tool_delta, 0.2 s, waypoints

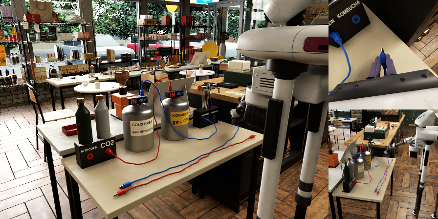R 448 543 1497, -9 78 61, 98 -3 18, 16. Base. Camera 614, 0 29 96, 100 1 0

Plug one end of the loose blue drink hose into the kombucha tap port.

R526493526514505477484
